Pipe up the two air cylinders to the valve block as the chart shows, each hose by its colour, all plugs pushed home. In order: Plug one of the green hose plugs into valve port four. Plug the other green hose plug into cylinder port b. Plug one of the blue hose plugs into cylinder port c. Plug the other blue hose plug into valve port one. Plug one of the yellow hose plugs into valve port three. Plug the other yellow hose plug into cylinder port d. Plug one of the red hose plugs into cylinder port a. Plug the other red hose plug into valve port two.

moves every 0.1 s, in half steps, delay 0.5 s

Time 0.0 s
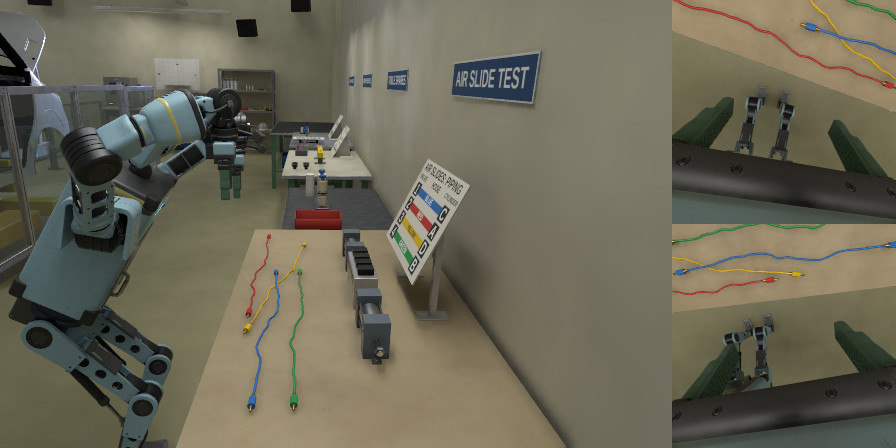C518 R434577526500600500517500402110e372548488 L420597614500600500518500402110e387562680

hold
R498494499 L498494499e511512499
R498478499e495478503 L498478499e526526495
R498460499501500498500e493460504 L498460499501500498500e532526490
R498450501e492452506 L500450500e527514485
R498452499e496452507 L500452500e518502482
R502460501e498456506 L500460500e507486490
R504480501499500502500e502466501 L502480501499500502500e501480498
R504496501 L504496499e499492502
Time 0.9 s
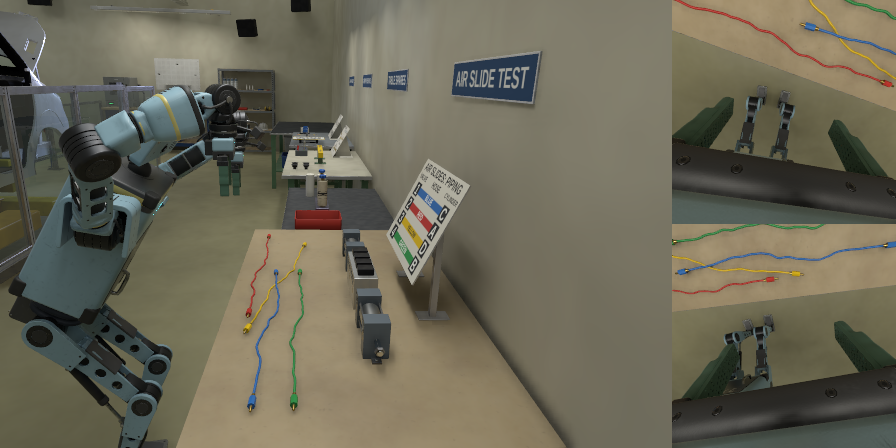C518 R434573525500600500517500402110e371547488 L420593614500600500518500402110e390564680

hold
L500502500
hold
hold
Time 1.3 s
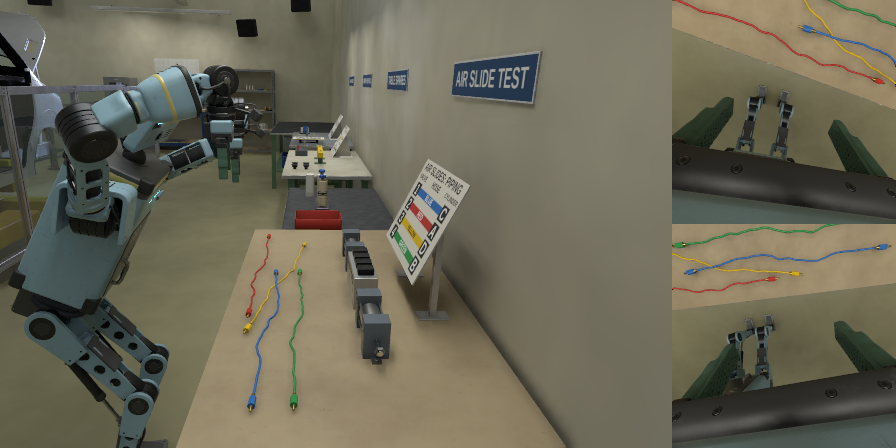C518 R434563526500600500517500402110e370536490 L420583614501600501518500402110e394564677

B501499500
B504495498
B510489495
B516483493
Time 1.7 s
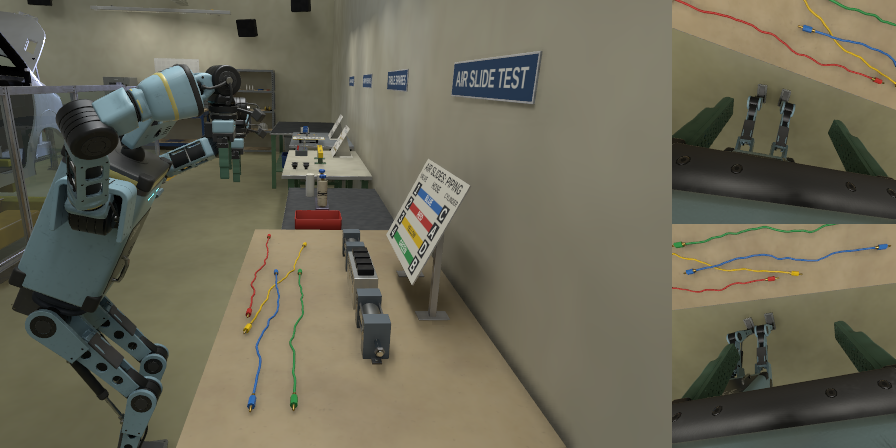C518 R434564526500600500517500402110e371535490 L421584614500600500518500402110e394563677

B522477491
B526472489
B528468488
B530466487
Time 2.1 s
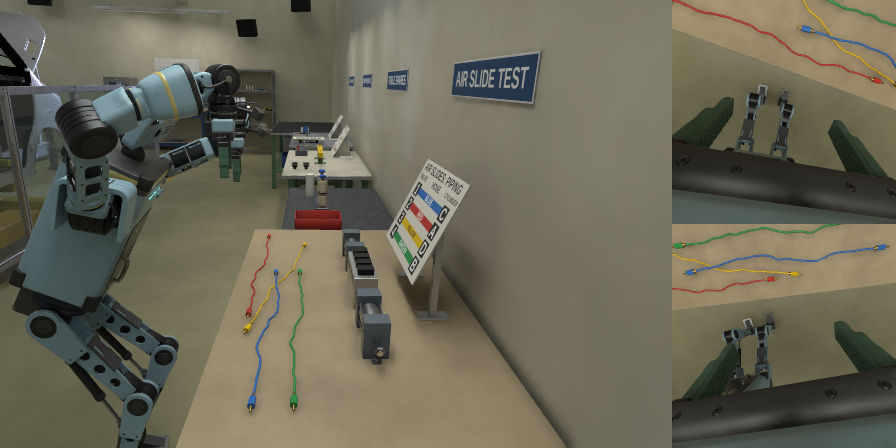C518 R435563525500600500517500401110e371535489 L421583613500600500518500402110e394563676

B532464486
B532465486
B530466486
B527470488
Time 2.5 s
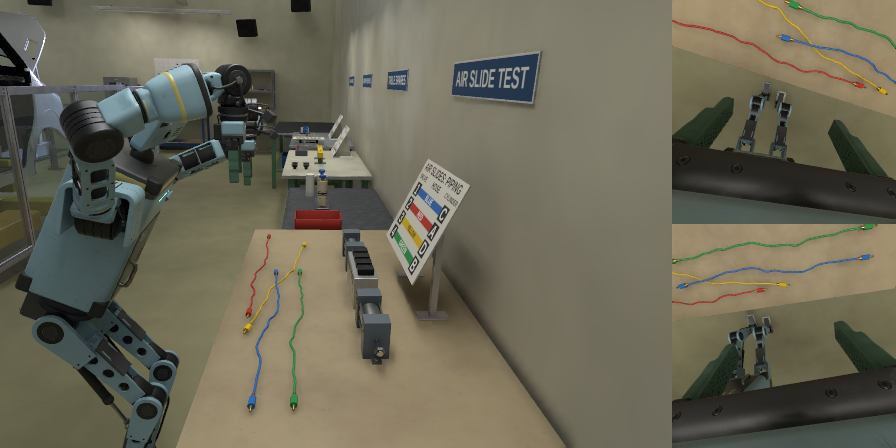C518 R443564514500600500515500401110e378535480 L432584603500600500515500401110e407563666

B524473489
B520478491
B515484493
B509490496
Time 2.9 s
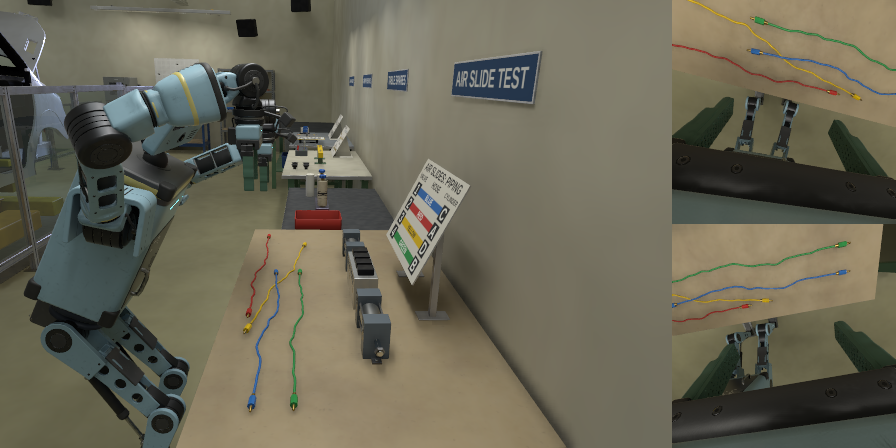C518 R457564494500600500510500401110e389535464 L450584583500600500511500401110e425563650

hold
hold
hold
hold
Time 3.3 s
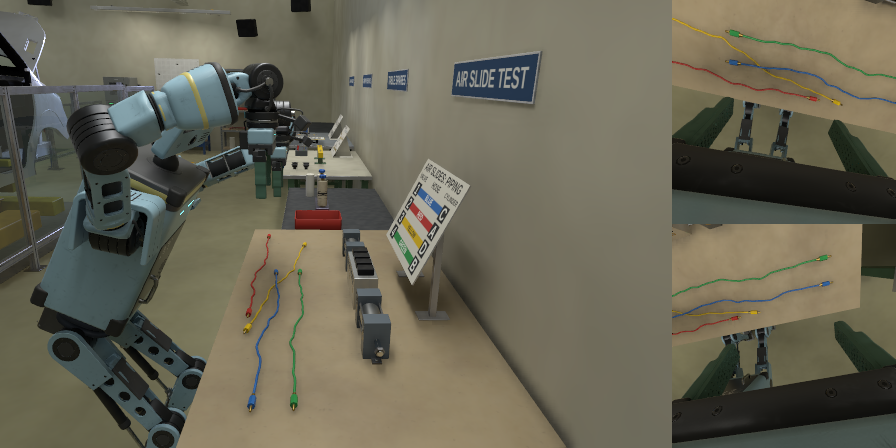C518 R465564480500600500507500400110e397535452 L461584569500600501508501400110e439563636

hold
hold
R500500500
hold
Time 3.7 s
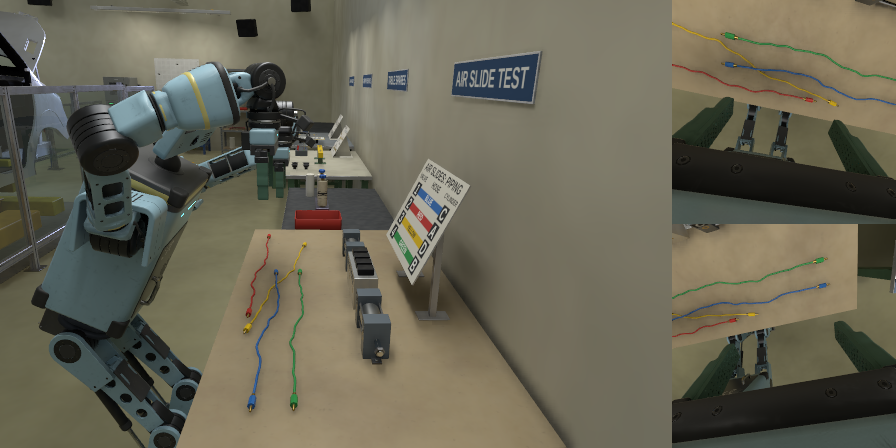C518 R466563479500600500506500400110e399535449 L462584568500600500507500400110e442563633

hold
hold
R504500493499500498500 L507502496497500497500
R511500484498502493495 L515504492494500492494e496492507
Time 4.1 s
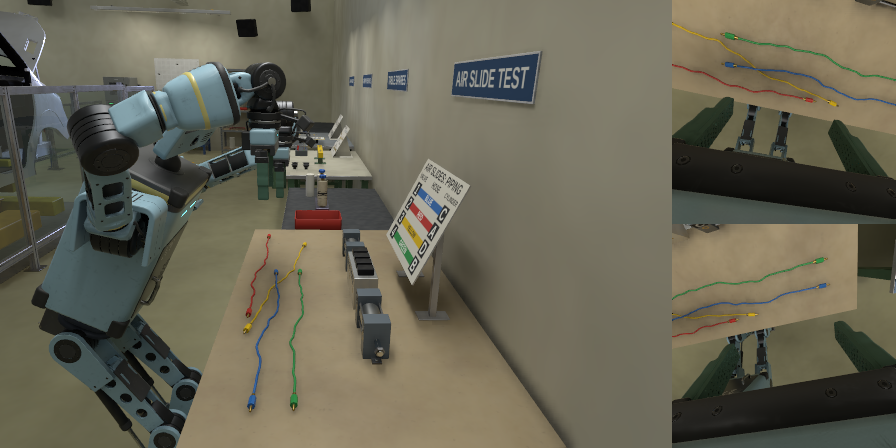C518 R466564478500600500506500400110e399535450 L462584568500600500507500400110e442563633

R521500471496504484500 L530506484491502487500e491482510
R530498454493504479495 L544504477487502480490e490482514
R537496438491506473500 L558504473482502474500e496496513
R542496427488506469495 L567502471480504469494e502508513
R543490421485504466500 L569498470481506465500e505514510
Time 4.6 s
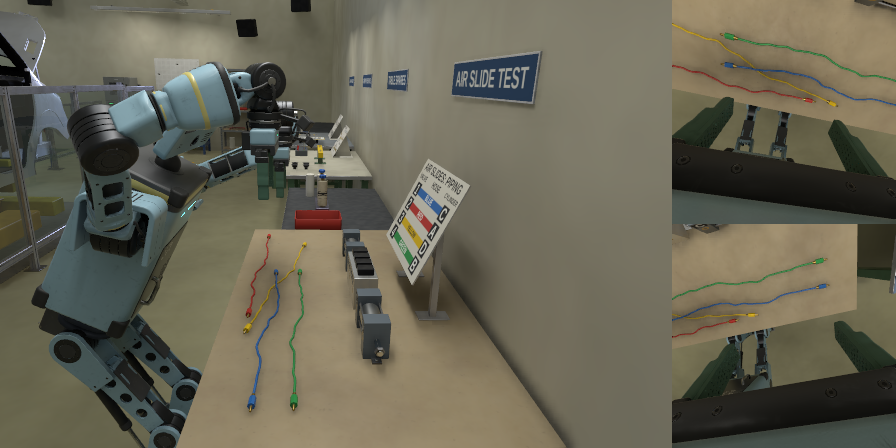C518 R467564478500600500507500400110e399535449 L463584568501600499507499400110e442563633

R542486418485504466494 L567492471483508464494e503512511
R537486415482504468500 L563490475485508465500e504512509
R533484414480502469495 L562484478485508465494e503510511
R531480413477500471500 L560480480487510465500e501506513
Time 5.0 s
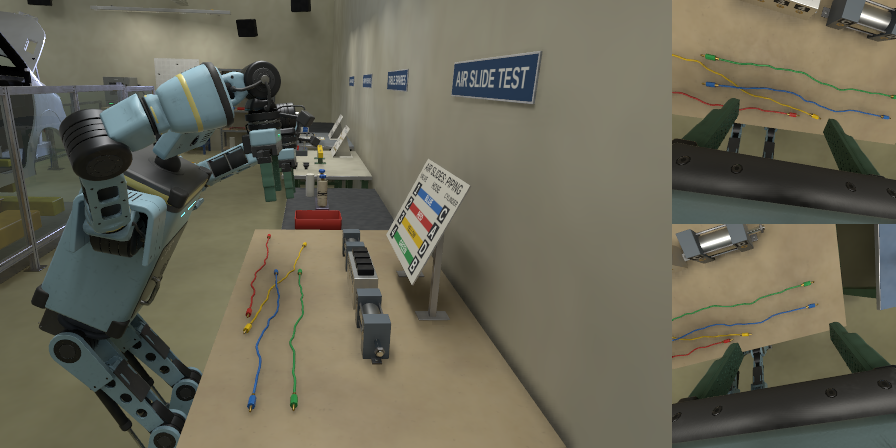C518 R473563468515599495503495400100e397537446 L472585563515598490505489401098e441561635

R529478413477500471494 L557478481490512464495
R524476415475500472500 L553474482490512464500
R522476417474500474494 L549472483492512464494
R519474420472498473500 L546468486494512463500
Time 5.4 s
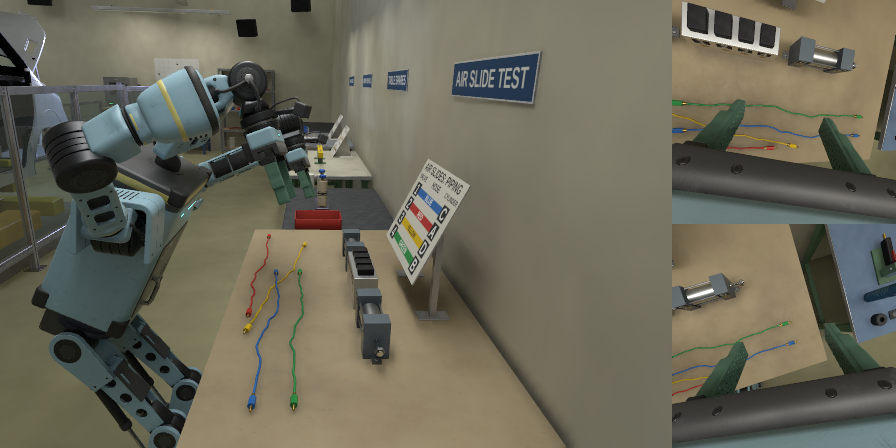C518 R480561453535593485498485401089e392542440 L485584558535591479497478402086e442563637

R516474421472496475495 L541468487494512463495
R513476427471496479500 L535466485496512463500
R510476430470496481494 L531464486498514464495
R508474436468494480500 L529464487498514462500
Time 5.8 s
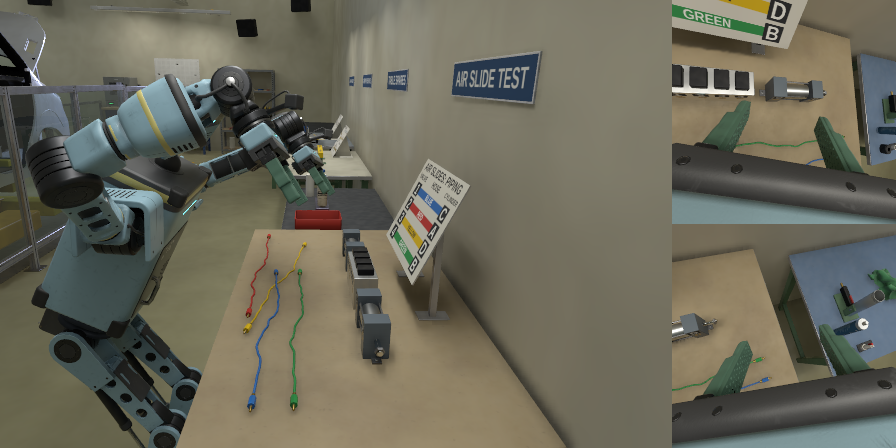C518 R488557432555577469492468406078e388547434 L499579553558575467481473406075e442565639

R507476440468494482494 L524466488500514463495e499502510
R507478446467494484500 L518466487502514465500
R506480452466492486495 L514462487502514465495
R505482460466492488500 L510466486502514465500
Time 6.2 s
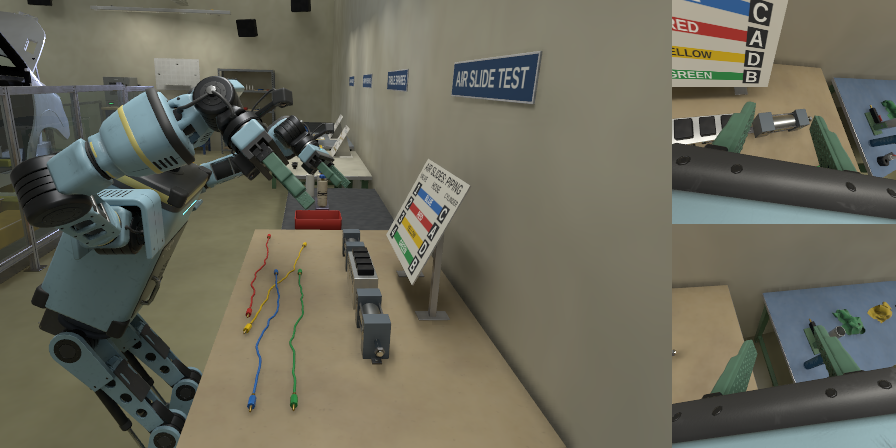C518 R491551415568559457487451414067e385554429 L508572550572556459465477409064e443567641

R506484464467492491494 L508466488504514464495
R506486471467490491500 L504468487504514464500
R505488476465490490495 L499470487506514464495
R507492483465490492500 L494472486506514464500e499506510
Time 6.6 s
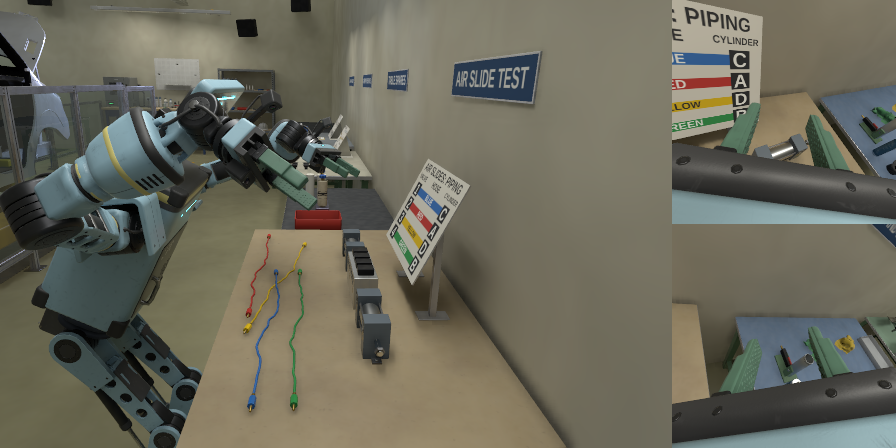C518 R493546402577538449484434427055e383563425 L513564548580535451451489413054e443568643

R508492488466490494496 L491474487506514466496
R507496496472490496500 L491478489506512471500
R506498500476492497500 L490482491507510475500
R504500499484494498500 L490488491506508481500
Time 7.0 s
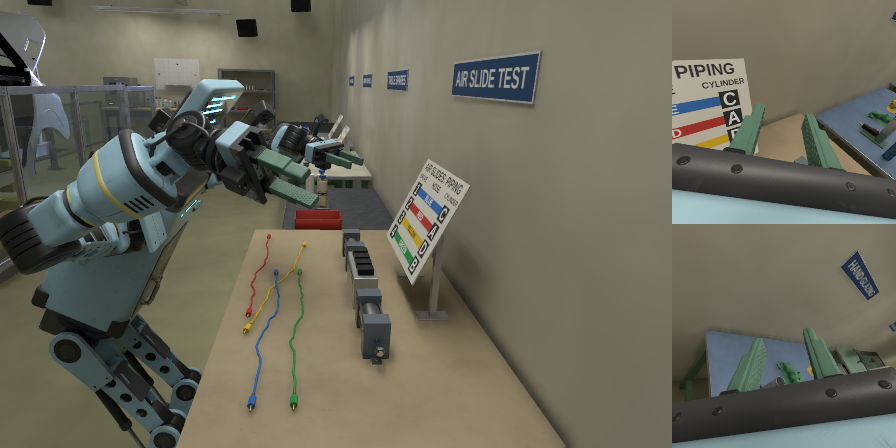C518 R494543394583519448483419444044e382572421 L515557545581516443442506419044e443571644

R504500501490496499500 L493494494503506488500
hold
hold
hold
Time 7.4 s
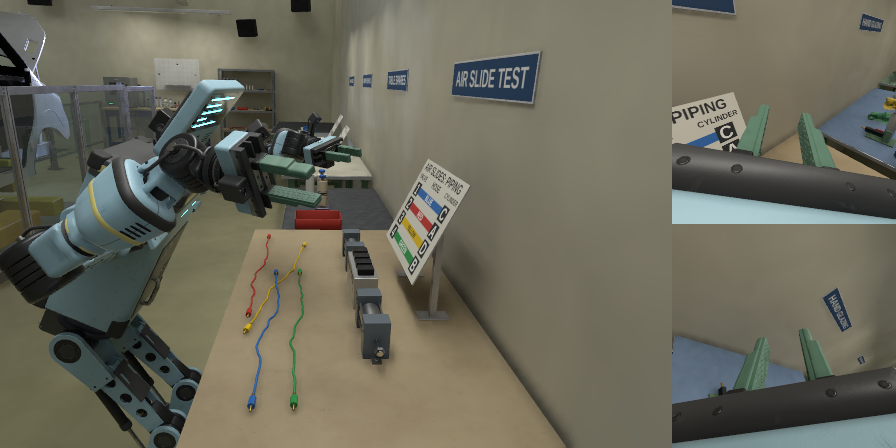C518 R496541391588503452483408464035e383583419 L514551542576500436438526426035e443572646

hold
hold
R500498500498500499500
R502496501492500498500
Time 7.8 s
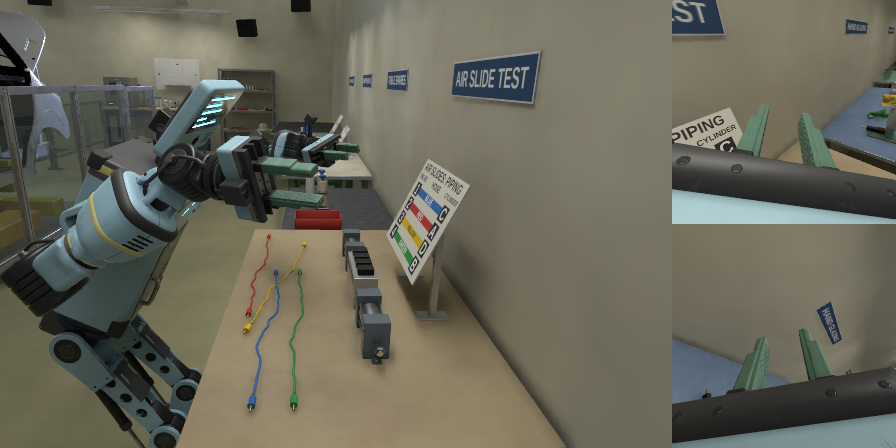C518 R497541391589498455484405472035e385587419 L512550541573494432438534430035e444573646

R506492502487500496500
R509490505483498495500
R510488507479498494500
R513488512473498492500
R515486521467496491500
R516486530461494491500
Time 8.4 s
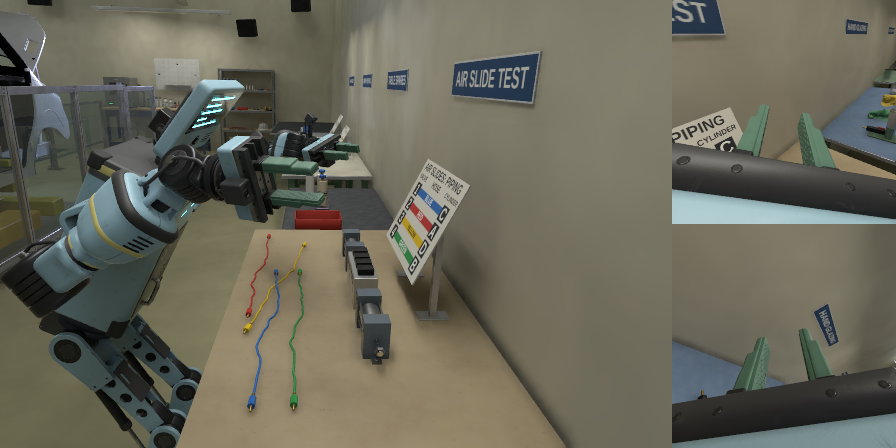C518 R497541392589495455483405475035e385588419 L512550541573494432438534430035e444573646

R521488537457492492500
R523492550450490492500
R525498565446488493500
R527508579443484494500
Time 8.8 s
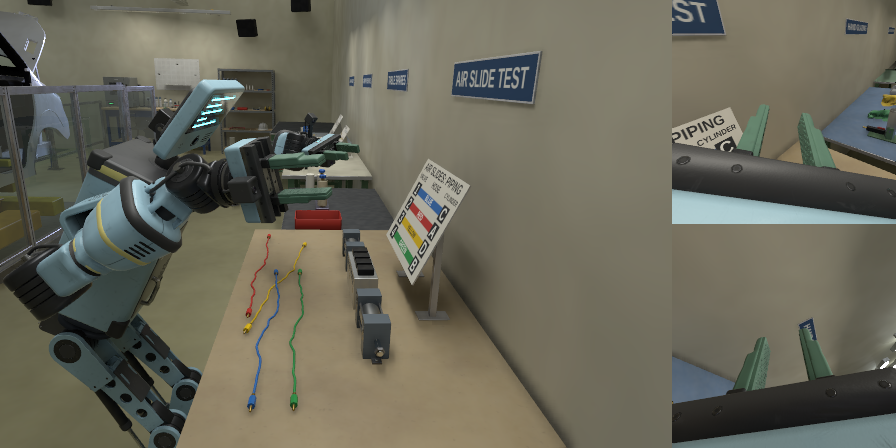C518 R500538394589483459478403493035e385589419 L512550541573494432438534430035e444573646

R529518594438480497500
R529532608432478497500
R527550622428476498500
R526566641419470500500e516514502 Le501506498
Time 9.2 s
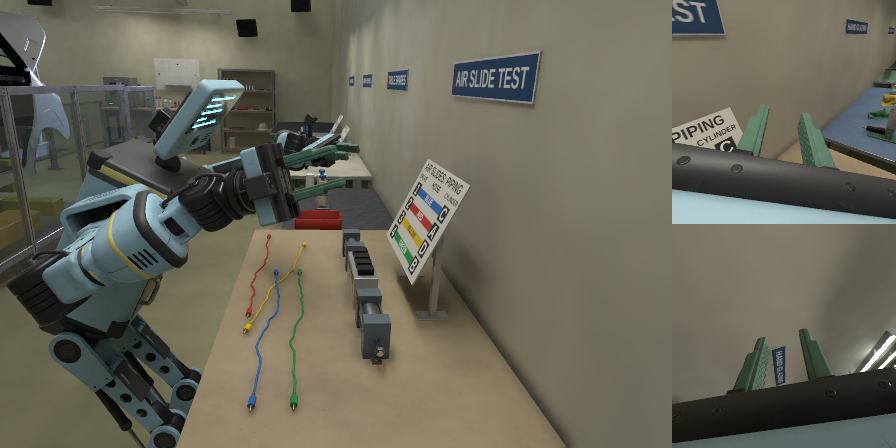C518 R504536403590466474472407524035e386591419 L512550541573494432438534430035e444573646

R519572659408462501500e514472502 Le499486502
R518618684396452501500 L497492503499500498500
R520698707380438505500 L503512503
R510730719370428502500
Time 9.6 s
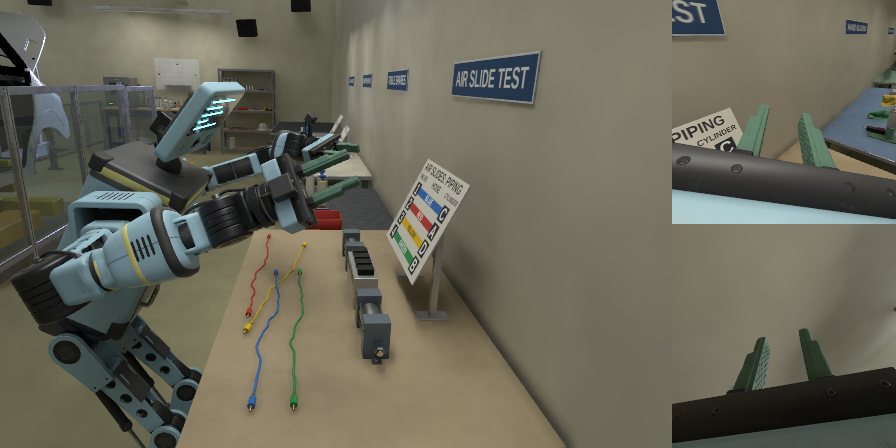C518 R510542422591459502465424556035e387591419 L512550541573495432437534430035e444573646

R487726704372424503500
R470712648391436510500
R466678582412454516500e531456515
R463664543422462519500
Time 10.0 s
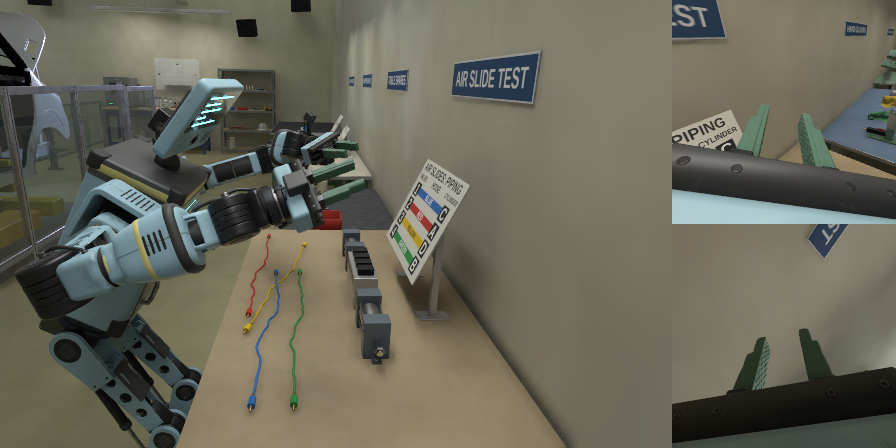C518 R513550441592473527462446575035e389589419 L512549541573494432438534430035e444573646

R459658521421464521500
R456656500423466524500
R456630481427468523500
R456614465431472524500
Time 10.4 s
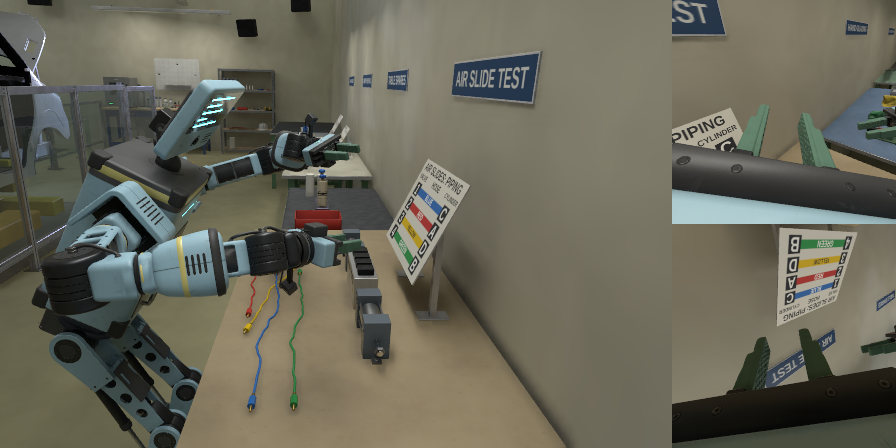C518 R510594475567520571427504568035e396588421 L513550541573494432438534430035e444574646

R459594453435476523500
R462576445438480522500
R465560440443482519500
R470544439447484518500
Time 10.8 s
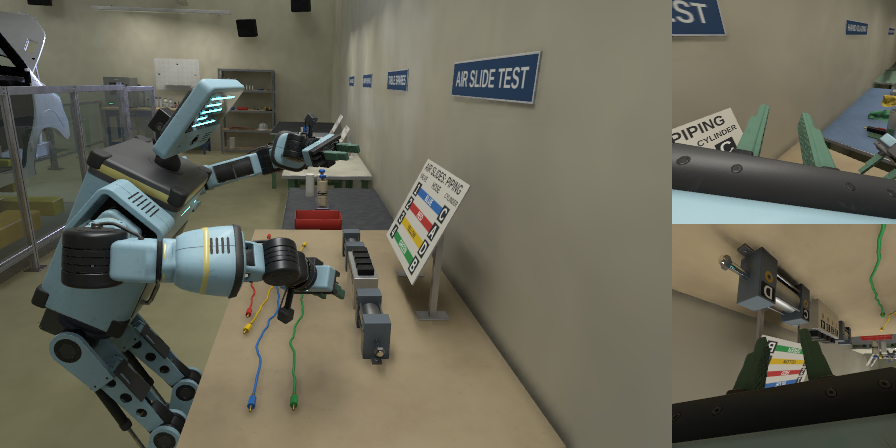C518 R500626478542567561410522537035e403579424 L513550541573494432438534430035e444574646

R473530440451488517500
R478520446458492515500e517494513
R482512453465492513500
R484508460470494510500
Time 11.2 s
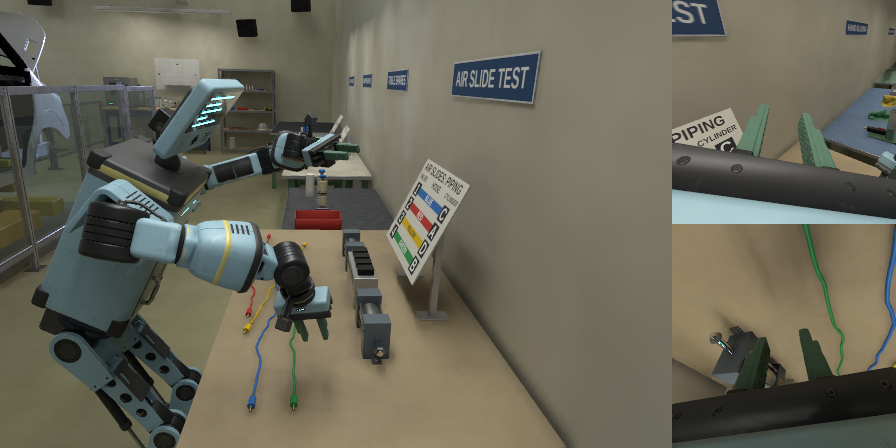C518 R491645468520594528402518510035e409570429 L512550541573494432438534430035e444574646

R490500470477496508500
R490500476481498507500e504508499
R496500486489498503500
R498502493496500501500
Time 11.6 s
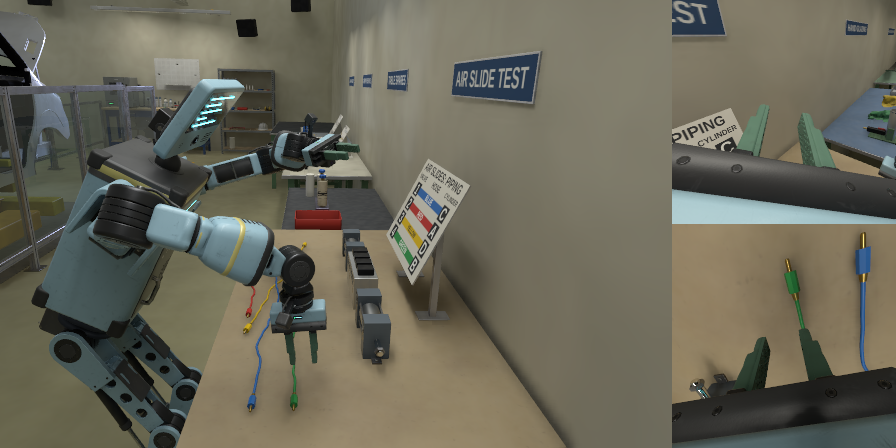C518 R486651455507600496400507497035e414565434 L512550541573494432438534430035e444574646

hold
hold
hold
R500500500
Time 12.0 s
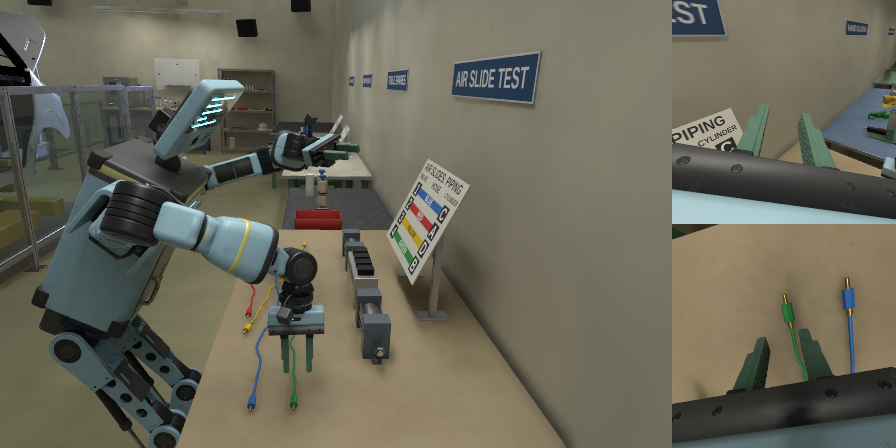C518 R484651449502598480400501493035e416564436 L512550541573494432438534430035e444574646

hold
hold
hold
hold
hold
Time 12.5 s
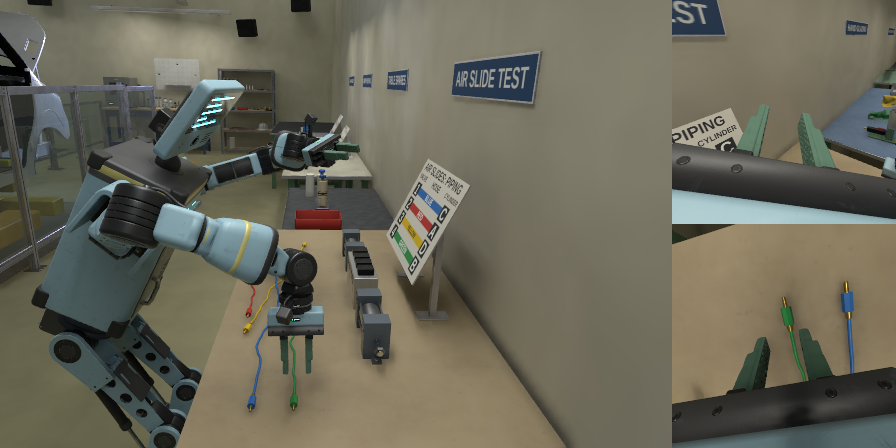C518 R484651448502598479400501493035e416565436 L512550541573494432438534430035e444574646

R498504501
hold
R498502499
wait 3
L498500499501500498500
L497498497502502494500
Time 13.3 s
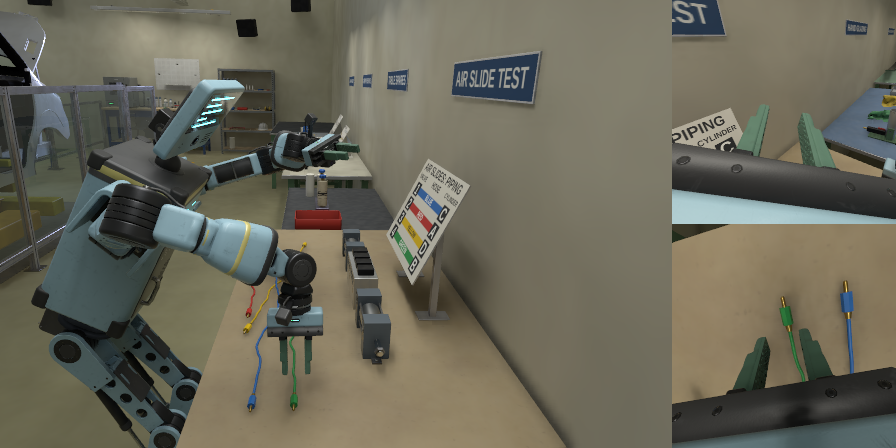C518 R483652449502598479400501493035e416565436 L512550541573494432438534430035e444574646

L493496494503504488500
L488492492507508483500
L482492489509512477500
L477490487511514470500
L471496483514516465500
L464498481518520459500
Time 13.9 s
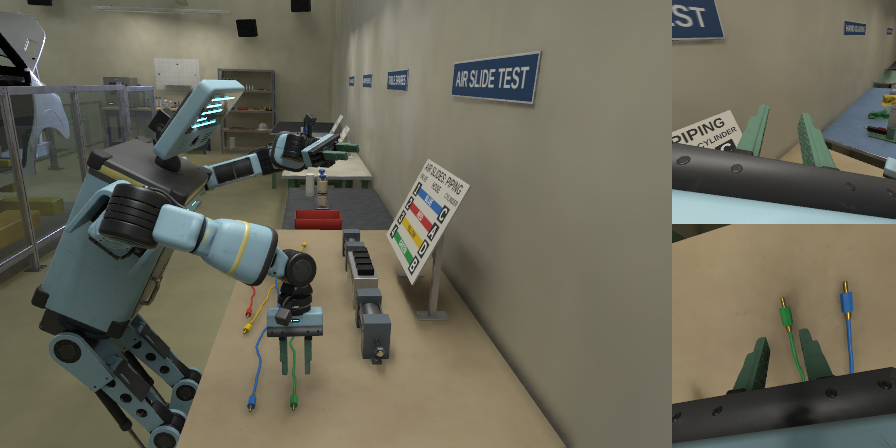C518 R483652448502598479400501493035e416565436 L512549540572492431438537430035e444574646

L454506479520522454500
L444514478523524448500
L438528478526528445500
L433540481529530442500
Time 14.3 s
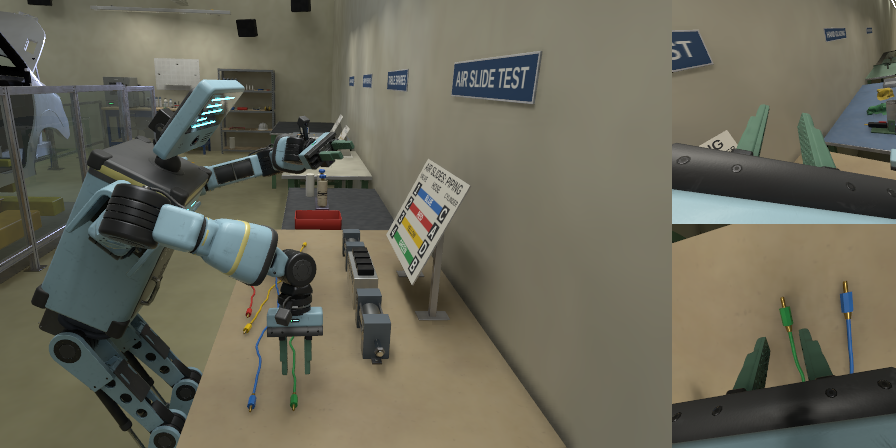C518 R483652448502598479400501493035e416565436 L508547538564485424441553439035e444576647

L430558484534532439500
Re500500500 L424574489537534438500e498512514
Re500500500 L426590497539536438500e500520515
L429610509543538437500e498518516
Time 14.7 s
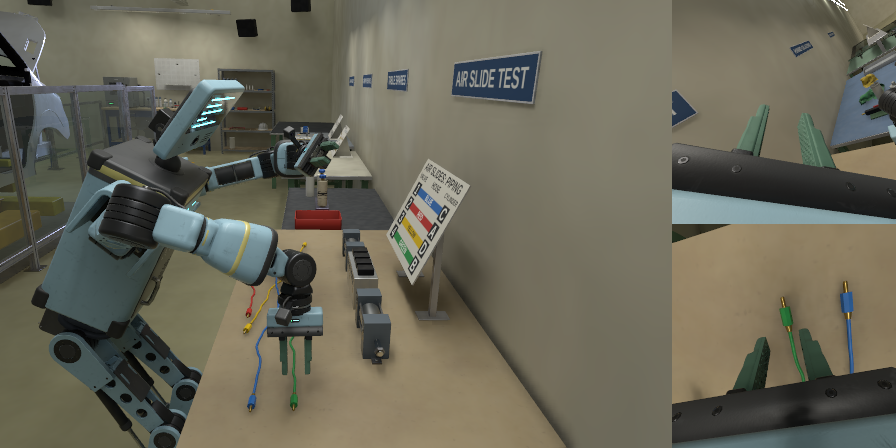C518 R483652448502598479400501493035e416565436 L497550533543480412457581460035e444578649

L434622521545542436500e498518514
L442636535549542437500e498518514
L455644549550542442500e499516512
L463640562551544444500e496512515
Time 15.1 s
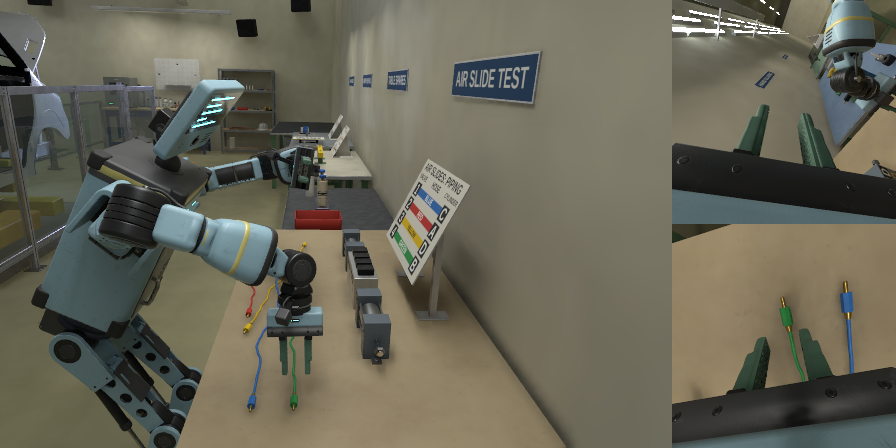C518 R483652448502598479400501493035e416565436 L482563529514492401492599491035e444580652

L475644578555544447500e496512513
L489636590555542453500e496514513
L496628601556540458500e496516513
L505614607557538462500e497514510
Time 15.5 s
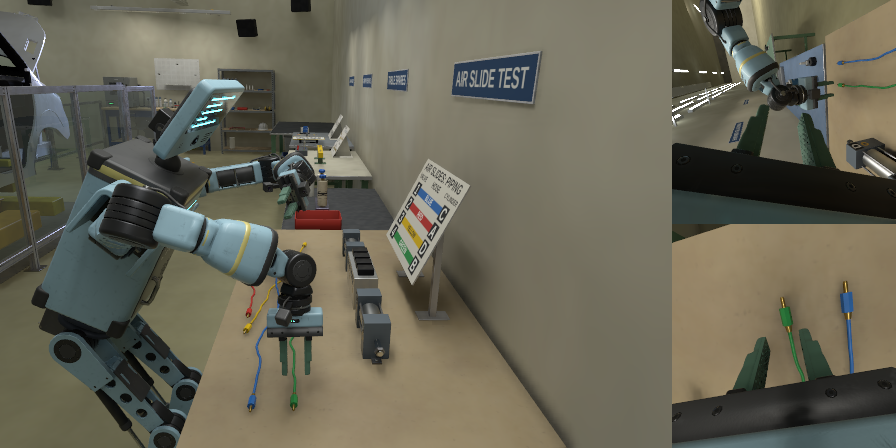C518 R483652448502598479400501493035e416565436 L468590535488527404540589520035e443584656

L514598612556536466500e498512508
L519582609554534472500e498512506
L521568608552530478500e498510506
L520552604547526480500e495504509
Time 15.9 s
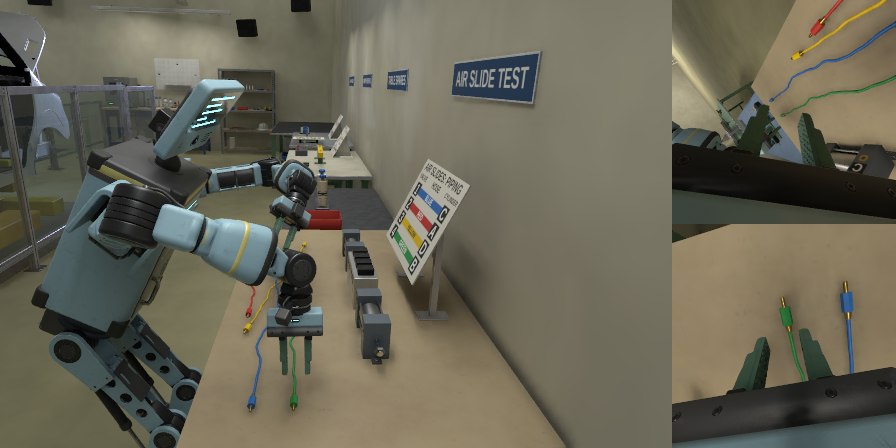C518 R483652448502598479400501493035e416565436 L463621552479568430576556531035e442587659

L521538595544522484500e495504509
L521528587542518485500e499510504
L518520576536516490500e499510504
L513512562529512492500e499506502
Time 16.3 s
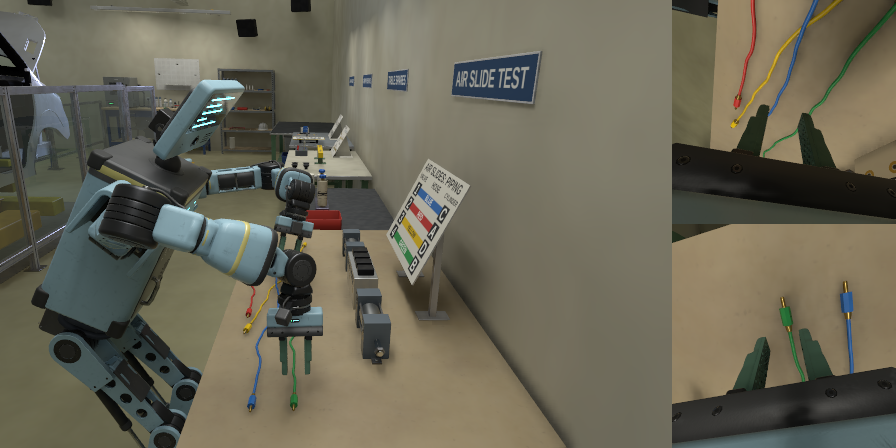C518 R483652448502598479400501493035e416565436 L466641576484594469594524525035e441591662

L512506551525510493500e499502502
L507506540520508495500e499504502
L505500524513504498500e500502500
L503500511
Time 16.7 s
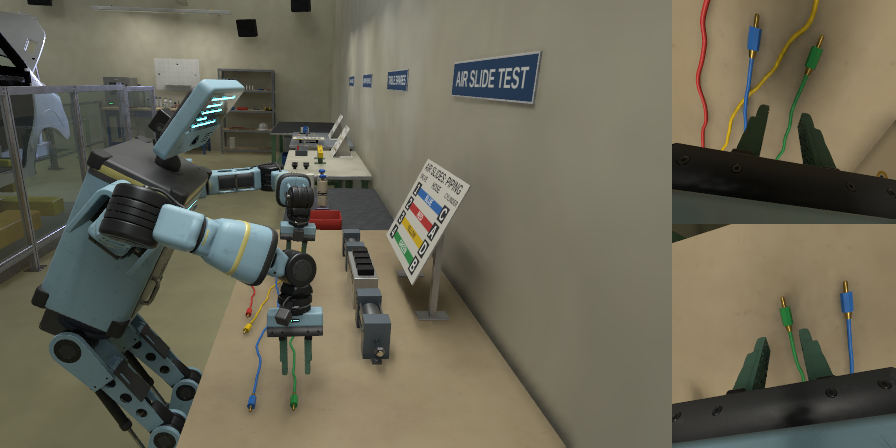C518 R483652448502598479400501493035e416565436 L470649596493600502599506514035e440593664

hold
L500500500
L500500500
hold
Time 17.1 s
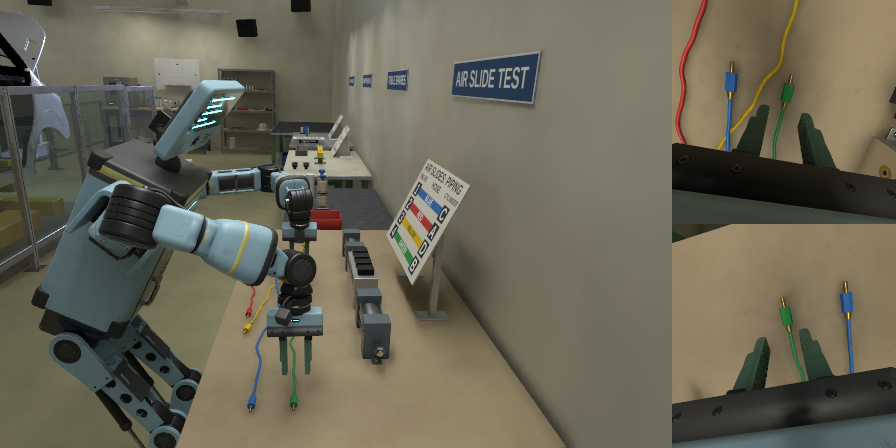C518 R483652448502598479400501493035e416565436 L472651607498598519600500508035e440594665

R500502500 L500502500
R499506498 L500506500
R499512496 L499512502
R496520491499500502500 L501522504502502499500
R496530486 L500532506
R496540484 L500542508500502500500
R498544485502500501500 L501546511
